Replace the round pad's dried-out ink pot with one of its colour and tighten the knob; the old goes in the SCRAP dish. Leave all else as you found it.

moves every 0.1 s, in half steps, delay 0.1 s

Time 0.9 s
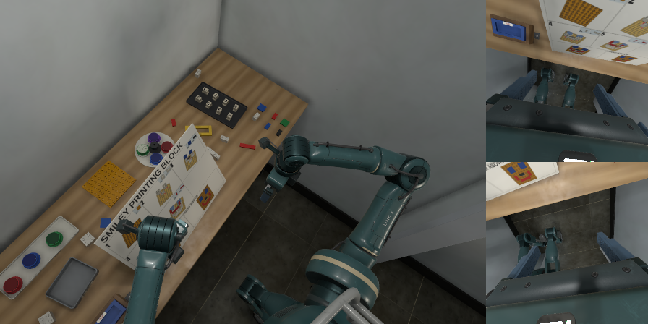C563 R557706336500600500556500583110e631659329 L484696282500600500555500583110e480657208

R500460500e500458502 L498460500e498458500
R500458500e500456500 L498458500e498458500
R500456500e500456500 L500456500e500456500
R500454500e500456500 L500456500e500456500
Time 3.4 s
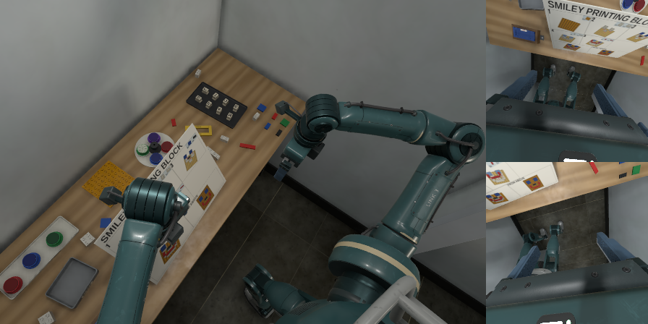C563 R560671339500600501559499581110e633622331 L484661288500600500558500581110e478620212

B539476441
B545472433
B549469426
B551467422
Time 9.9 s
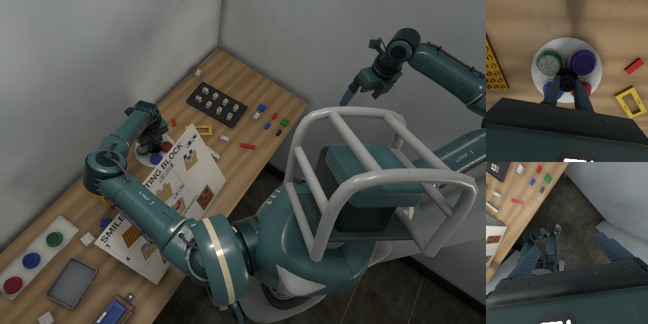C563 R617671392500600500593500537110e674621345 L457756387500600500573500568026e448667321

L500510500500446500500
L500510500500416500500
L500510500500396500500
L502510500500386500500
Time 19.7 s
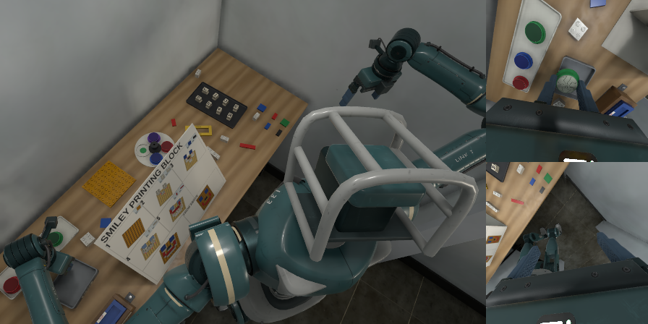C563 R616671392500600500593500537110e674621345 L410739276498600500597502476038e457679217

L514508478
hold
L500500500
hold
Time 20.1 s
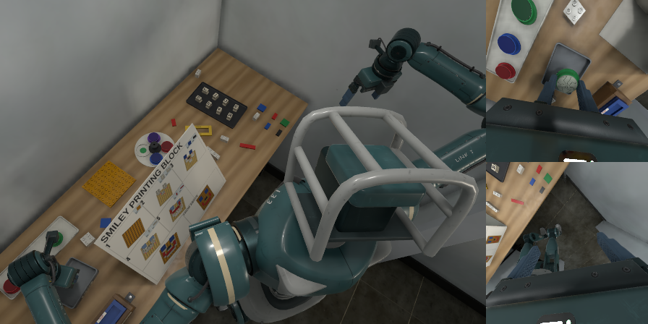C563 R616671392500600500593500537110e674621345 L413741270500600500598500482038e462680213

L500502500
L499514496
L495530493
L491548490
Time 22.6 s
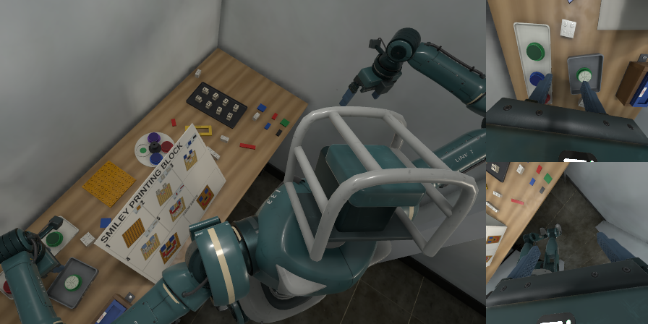C563 R616671392500600500593500537110e674621345 L402738283501600500570499429055e449674225

L456528572500542500500
L467524553500534500500
L478518537502524502500
L489510516502512502500
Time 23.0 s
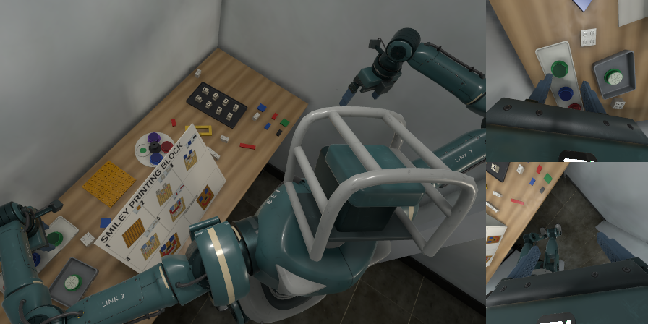C563 R616671392500600500593500537110e674622345 L393743298501600499546499411055e438666242

L497502506
L500500500500500500500
hold
L500504500
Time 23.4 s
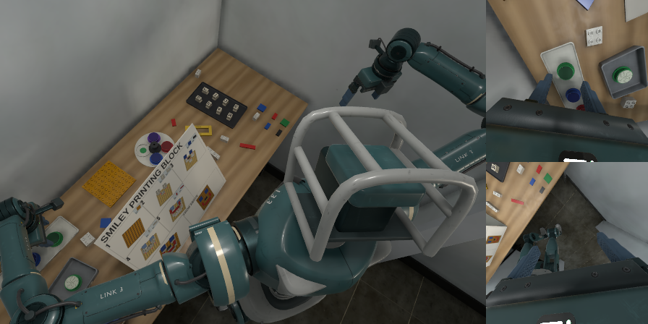C563 R616671392500600500593500537110e674622345 L392744300500600500542500409055e437665245

L496520497
L492538497
L492554497
L494560499
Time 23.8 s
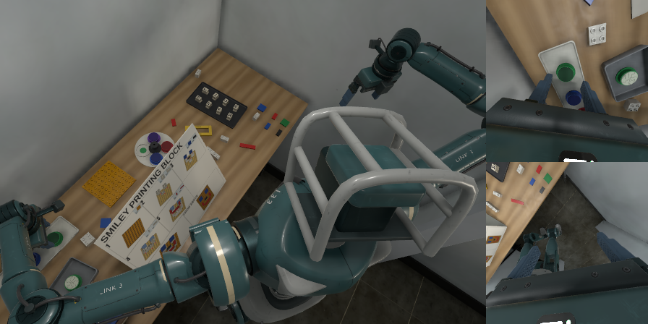C563 R616671392500600500593500537110e674622345 L391749300500600500542500409055e436665247

L496556499e491502531
Re500504500 L498544500500500500478e494508521
L500526498
hold
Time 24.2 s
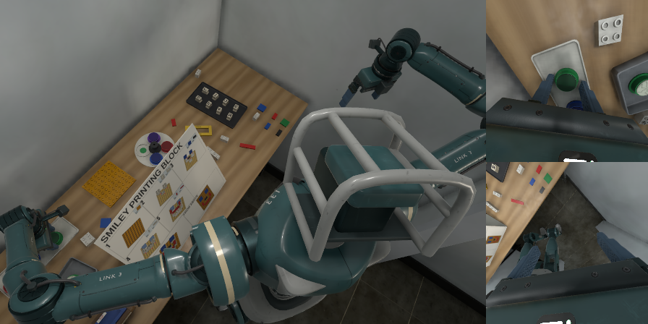C563 R616671392500600500593500537110e674622345 L390760300501600499542499409045e434665253

hold
L500500502
hold
L500500500500500500493
L500496500500500500490
L500480500
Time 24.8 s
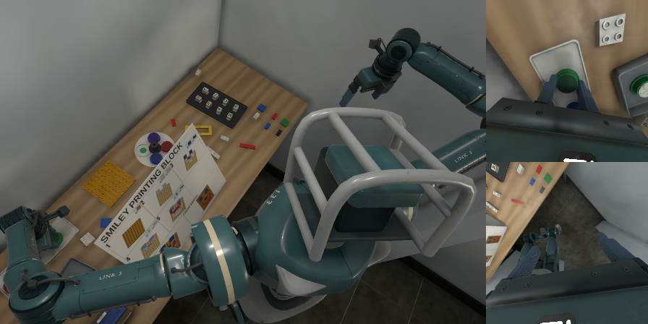C563 R616671392500600500593500537110e674622345 L390760300500600499542499409039e434665254

L501460504
L508440513500502500500
L518428527500504500500
L534434552500506500500
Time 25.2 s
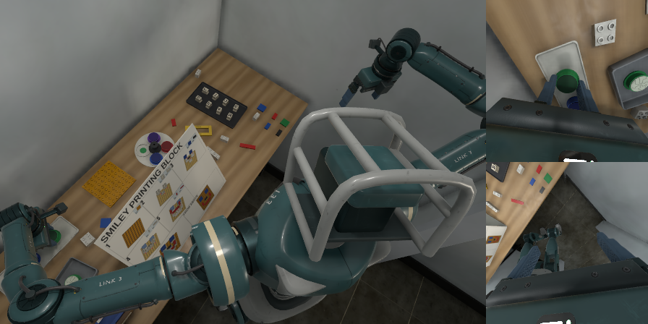C563 R616671392500600500593500537110e674622345 L391753301500600500541500409038e435665250

L551448575
L560464591500504500500
L562478593500504500500
L564486594500504498500
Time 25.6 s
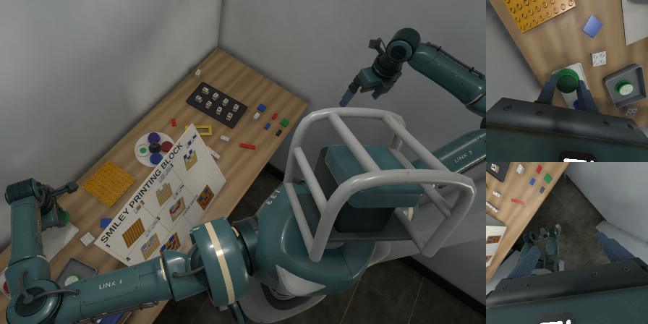C563 R616671392500600500593500537110e674622345 L400741315500600500538500408038e434664252

L563488595500504498500
L563490595500504498500
L565492598500504500500
L563494595500504500500
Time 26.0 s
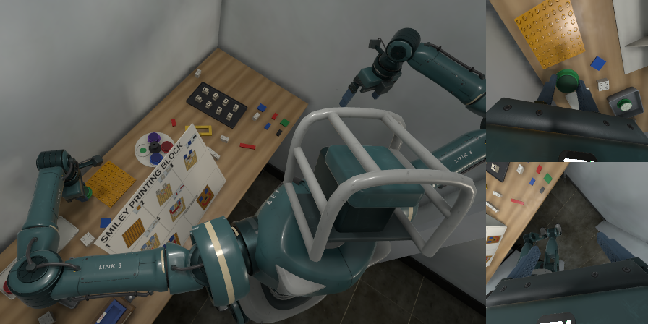C563 R616671392500600500593500537110e674622345 L413739335500600500536499407038e432662265

L563498595500504500500
L563502595502504500500
L563504595502504500500
L563506595500504500500e521500597
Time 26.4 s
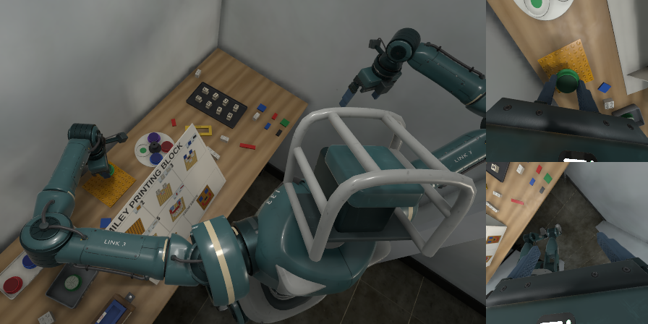C563 R616671392500600500593500537110e674622345 L427738355500600500533500406038e432661283

L561506595500504500500e528498600
L560508591500504500500
L555508584502504500500
L544506568
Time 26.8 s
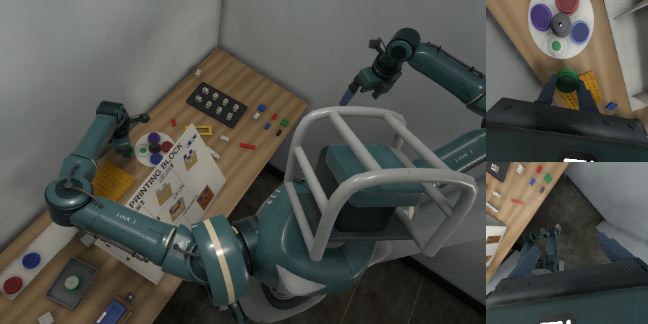C563 R616671392500600500593500537110e674622345 L440740374500600499530499405038e437661303

L529504545500502500500
L515502523
hold
hold
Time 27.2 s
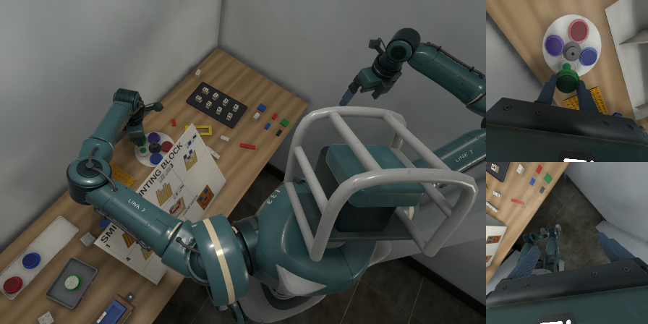C563 R616671392500600500593500537110e674622345 L447741385500600499529499404038e443663314

hold
hold
L500508500499500504500
L498518498498500510500
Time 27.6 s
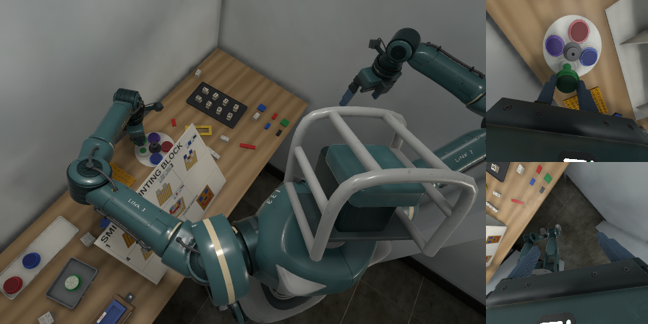C563 R616671392500600500593500537110e674622345 L446741385500600499529499404038e443663314

L496528497497500520500
L494530497495500528500
L492530497493500529500
L492528497493500529500
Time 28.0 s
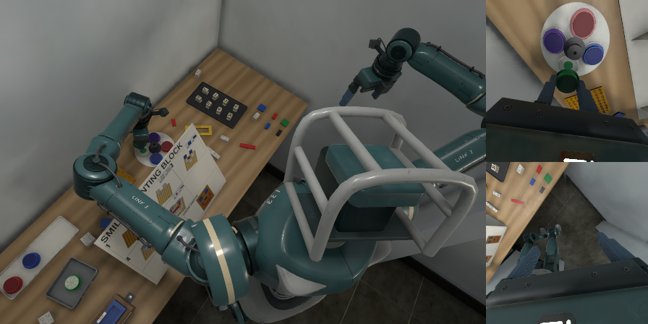C563 R616671392500600500593500537110e674622345 L446746384485599497529501404038e445663316

L494526499496500524500
L498522500497500516500
L500524500499500508500
L502530500
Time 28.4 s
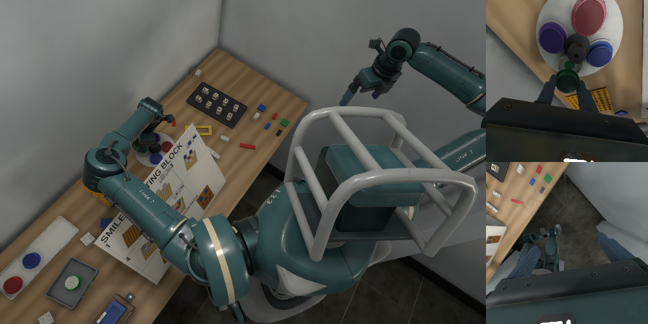C563 R616671392500600500593500537110e674622345 L445751384471595494529502404038e448665321

L504530501
L504526499
L502518500
L502514500
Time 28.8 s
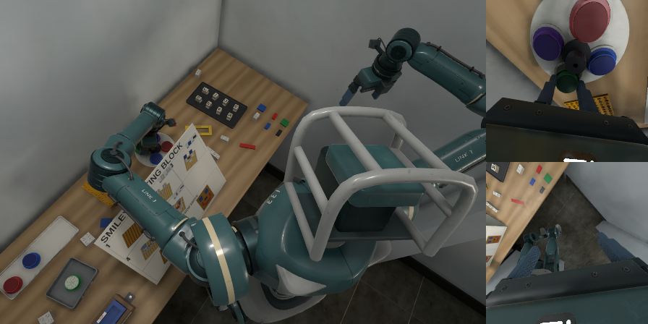C563 R616671392500600500593500537110e674622345 L445757384470595494529503404038e450668323

L504508503500500498500
L506502503501500496500
L506500501502500490500
L504500501502500486500
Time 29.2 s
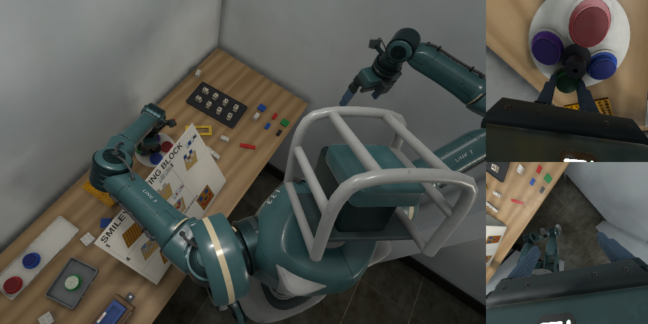C563 R616671392500600500593500537110e674622345 L446758384472596494529502404038e450669323

L502502500505500483500
L500504500506500479500
L500504500506500477500
L500504500506500477500
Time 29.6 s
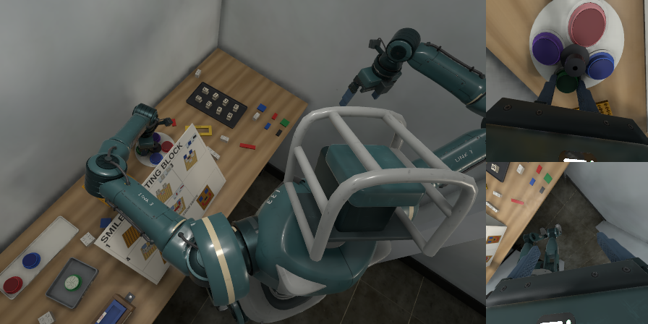C563 R616671392500600500593500537110e674622345 L446759384485599497529501404038e448670320

L500504500506500479500
L498504500503500482514
L498504500502500488500
hold
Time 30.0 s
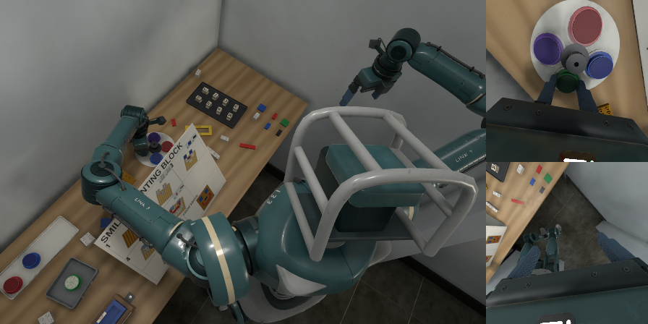C563 R616671392500600500593500537110e674622345 L446760384499600500529500404038e446673317

hold
hold
hold
hold
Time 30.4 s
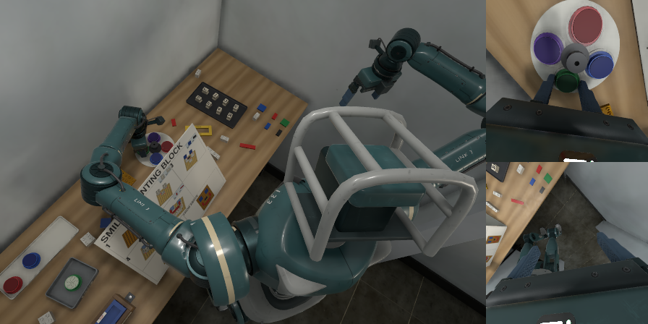C563 R616671392500600500593500537110e674622345 L446760384500600500529500404051e445673316

hold
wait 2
L502482500500494500500
L508468501500486500500
L529472507500476500500
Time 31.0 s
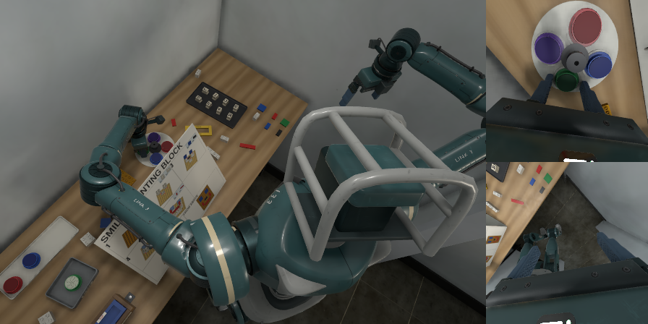C563 R616671392500600500593500537110e674622345 L446758384500600500532500405052e445673316

L551488510498470500500e511484520
L553498513498474500500e515490523
L539502510500480500460
L524506504500490500460
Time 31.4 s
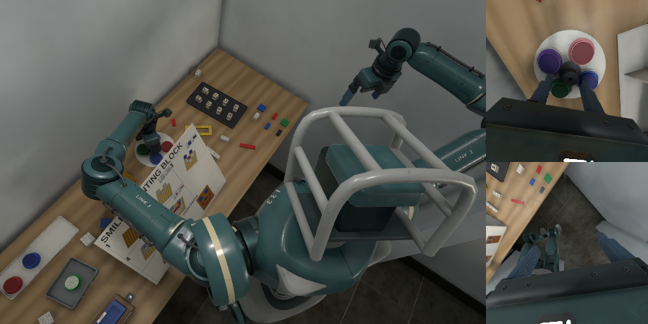C563 R617671392500600500593500537110e674622345 L455755387500600500548500413052e446669318

L508506501500496500460
L500502500500500500460
hold
L500500500
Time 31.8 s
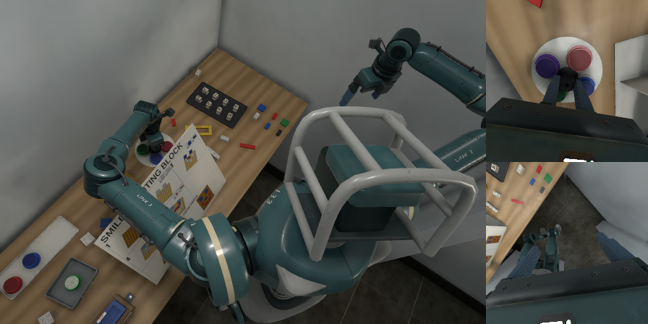C563 R616671392500600500593500537110e674622345 L457756387500600500551500414027e447670319

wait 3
L500504500
L500506500500504500500
L500506500500526500500
L500506500500552500500
L500508500500580500500
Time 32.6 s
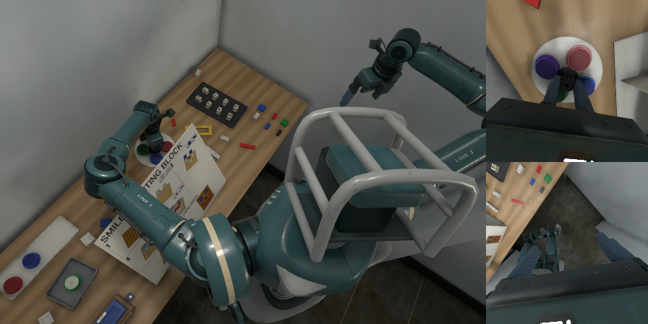C563 R617671392500600500593500537110e674622345 L457756387500600500545500411027e447670320

L500508500500598500500
L500508500500608500500
L500508500500610500500
L500508500502612500500
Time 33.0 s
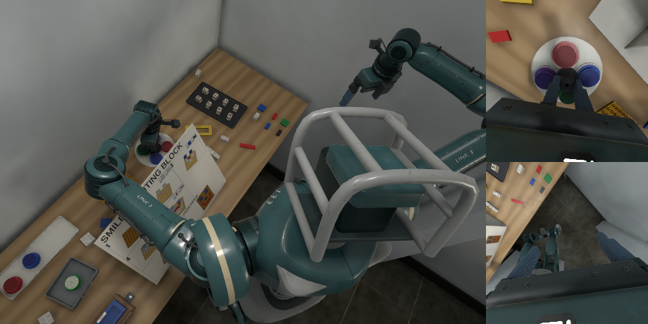C563 R617671392500600500593500537110e674622345 L457756387500600500484500401027e447671319

L500508500502612500500
L500508500500612500500
L500508500500610500500e502500502
L500508500500610498500
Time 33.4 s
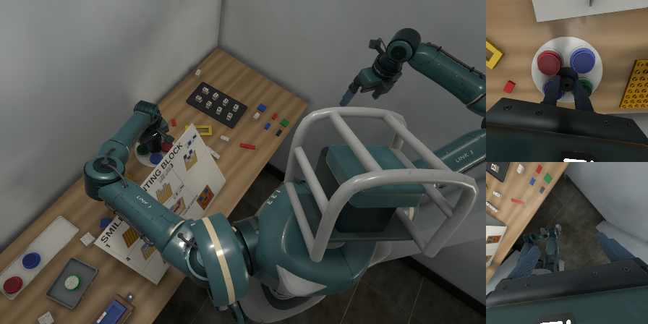C563 R617671392500600500593500537110e674622345 L457756387500600500419500442027e447672319

L500508500500612500500
L500508500500610500500
L500508500500610500500
L500508500500612500500
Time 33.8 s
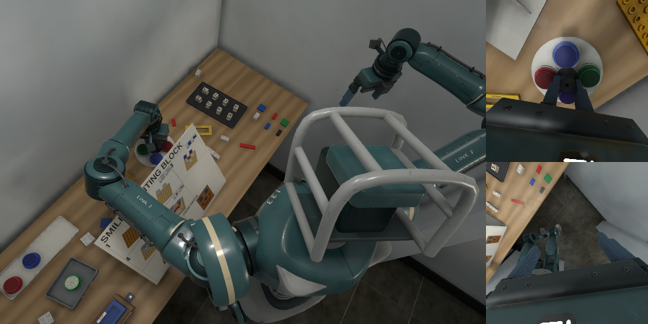C563 R617671392500600500593500537110e674622345 L457756387500600500401500515027e447672319

L500508500500610498500
L500508500500612498500
L500508500502612500500e500500502
L500508500502610500500
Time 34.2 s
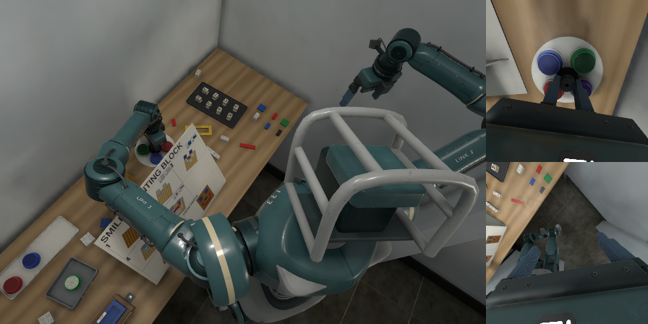C563 R617671392500600500593500537110e674622345 L457756387500600499441500581027e447673319

L500510500500610500500
L500510500500610500500
L500510500500612500500
L500510500500612500500
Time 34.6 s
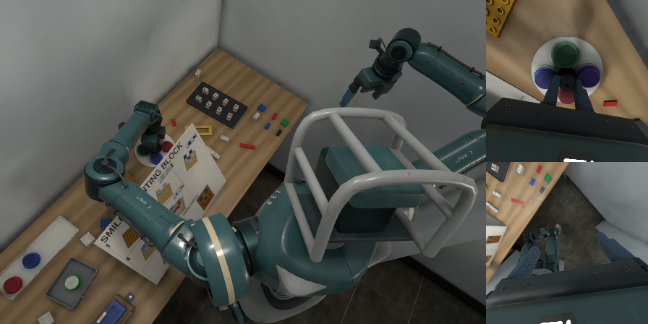C563 R617671392500600500593500537110e674622345 L457756387500600500514500599027e447672319

L500510500500610500500
L500510500500610500500
L500510500500608498500e502500502
L500510500500594498500
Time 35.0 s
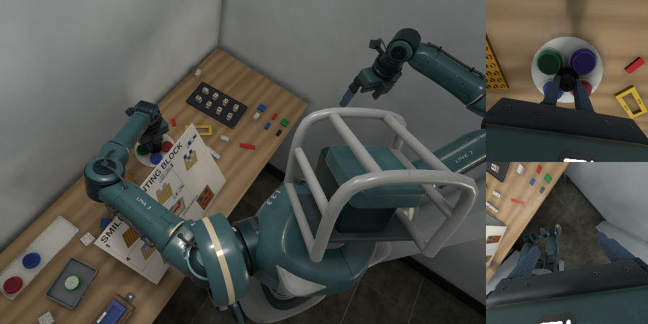C563 R617671392500600500593500537110e674622345 L457756387500600500579501561027e447673319

L500508500500574500500
L500508500500544500500
L500508500500520500500
hold
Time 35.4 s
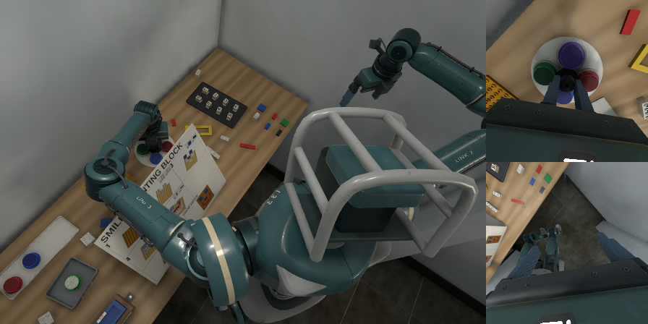C563 R617671392500600500593500537110e674622345 L457757387500600500599500515027e447673319

hold
L500504500
L500500500500502500524
L500498500
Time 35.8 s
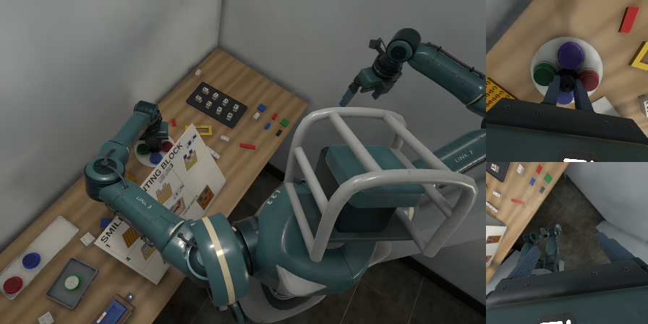C563 R617671392500600500593500537110e674622345 L457757387500600500599500513026e447673319

hold
hold
hold
hold
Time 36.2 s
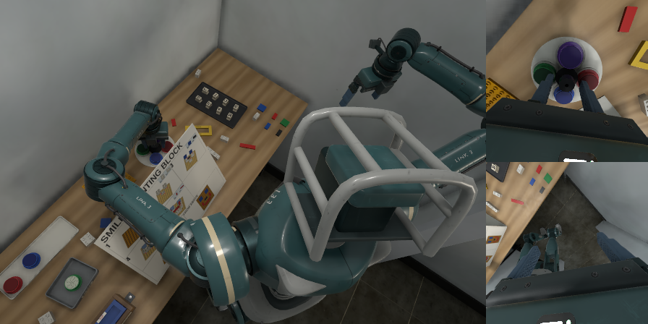C563 R616671392500600500593500537110e674622345 L457756387500600500599500512050e447673319

L500498500
L500484498500498500500
L498466498500496500500
L497444495500494500500
L493428491500492500500
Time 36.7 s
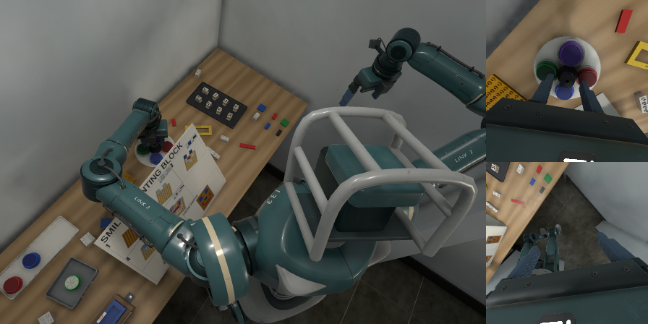C563 R616671392500600500593500537110e674622345 L457752387500600500599500514050e446671318

L482418475500488500500
L472422459500488500500
L466436450500488500500
L466452448500490500500
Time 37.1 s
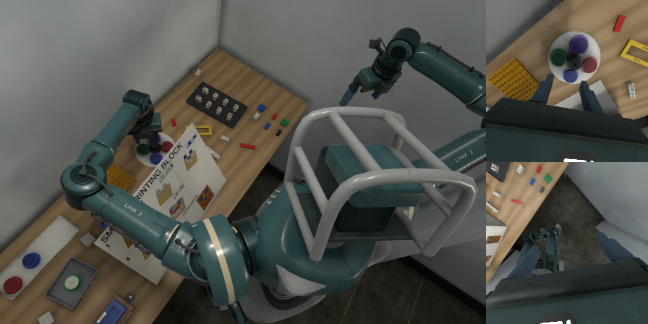C563 R616671392500600500593500537110e674622345 L453736381500600500598500521050e441663310

L471466457498492500500
L481478470498494500500
L490488484
hold
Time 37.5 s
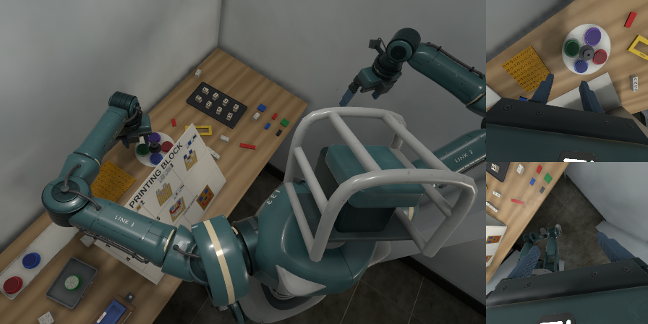C563 R616671392500600500593500537110e674622345 L448729373500600500596500527050e436659300

hold
hold
hold
hold
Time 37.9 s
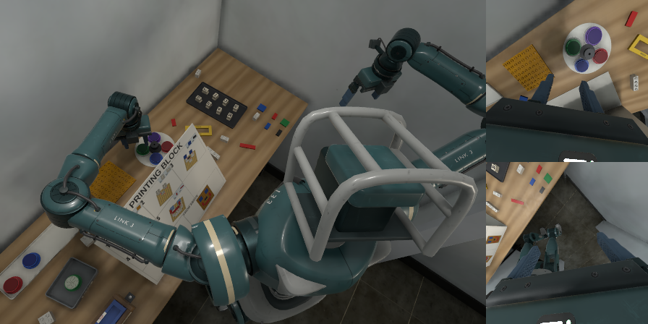C563 R616671392500600500593500537110e674622345 L448729372500600500596500527050e436659300

hold
hold
hold
hold
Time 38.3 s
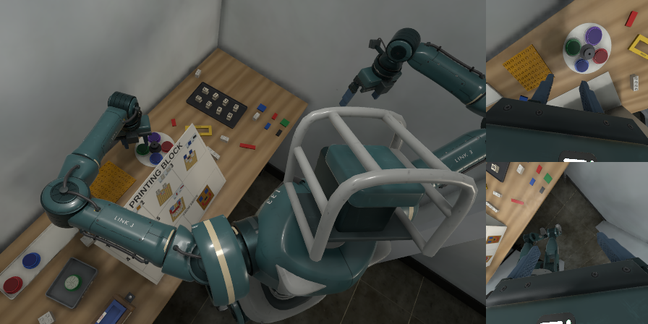C563 R616671392500600500593500537110e674622345 L448729372500600500596500527050e436659300

done
